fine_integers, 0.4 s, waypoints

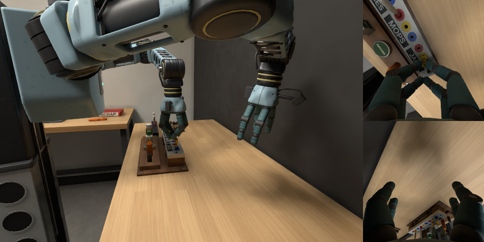R 507 -279 151, -6 13 -99, -91 -41 0, 110, tips 19 -63 131, 19 63 131, -19 63 131, -19 -63 131. L 340 -72 109, 0 0 -100, 70 -71 0, 2, tips 19 10 131, 19 -8 131, -19 -6 130, -19 6 130. Base. Camera 105 -625 309, 42 87 -25, 90 -43 -1
50666,-27887,15109,-25702,16657,1812,10985,1905,-6291,13140,1857,6314,13106,-1857,6309,13086,-1857,-6316,13107,33961,-7227,10946,-29039,-11894,-43,229,1857,1015,13078,1857,-833,13071,-1857,-573,13015,-1857,572,13017,0,0,0

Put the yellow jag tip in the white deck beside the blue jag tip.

50660,-27922,15102,-25774,16553,1809,10980,1898,-6217,13112,1857,6338,13089,-1857,6317,13078,-1857,-6377,13115,33747,-7334,10149,-29035,-11892,-46,0,1857,243,12786,1857,437,12489,-1857,503,12521,-1857,-506,12522,35,-16,1
